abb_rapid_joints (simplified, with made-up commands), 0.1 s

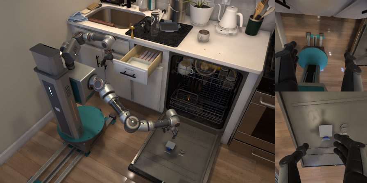R joints -46 57 52 71 -112 83 -134, 215 -786 331, 0 -1 -100, 0 -100 1, 69, tips 0 -44 145, 23 43 147, 0 43 147, -23 43 147. L joints 104 1 -84 88 -76 97 -1, 405 -90 661, 0 0 -100, 0 -100 0, 126, tips 0 76 145, 23 -74 147, 0 -74 147, -23 -74 147. Torso joints 239. Base. Camera -862 -1103 1801, 64 37 -67, 49 -87 -1
T_ROB_R: MoveAbsJ [-45.6,56.6,51.6,70.7,-111.9,83.0,-133.6], v10, fine, tool0;
T_ROB_R: g_MoveTo 69.3;
T_ROB_R: Set_thumb [0.0,-44.2,145.2];
T_ROB_R: Set_index [23.0,42.9,146.9];
T_ROB_R: Set_middle [0.0,42.8,146.8];
T_ROB_R: Set_ring [-23.0,43.4,146.6];
T_ROB_L: MoveAbsJ [103.9,1.2,-83.9,88.3,-76.2,96.6,-1.4], v10, fine, tool0;
T_ROB_L: g_MoveTo 126.1;
T_ROB_L: Set_thumb [0.0,75.7,144.9];
T_ROB_L: Set_index [23.0,-74.0,146.6];
T_ROB_L: Set_middle [0.0,-74.0,146.6];
T_ROB_L: Set_ring [-23.0,-74.0,146.6];
Set_torso [238.8];
Set_base [0.0,0.0,0.0];

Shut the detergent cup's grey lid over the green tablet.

T_ROB_R: MoveAbsJ [-46.1,56.8,52.2,71.1,-111.6,83.7,-133.4], v50, fine, tool0;
T_ROB_R: g_MoveTo 69.9;
T_ROB_R: Set_thumb [0.0,-44.7,145.2];
T_ROB_R: Set_index [23.0,43.3,146.9];
T_ROB_R: Set_middle [0.0,43.1,146.5];
T_ROB_R: Set_ring [-23.0,43.8,146.6];
Set_base [-0.1,0.0,0.0];
